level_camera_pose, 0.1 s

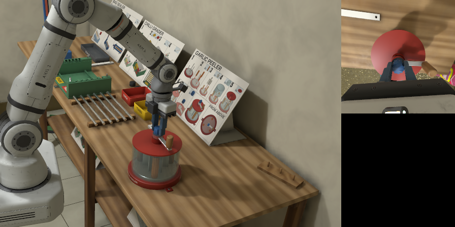R 27 748 1287, 0 100 0, 64 0 -77, 29. Camera 933, 4 47 88, 100 -9 0
R507687572500600500564500423029

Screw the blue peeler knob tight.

R507687571500600500564500423042
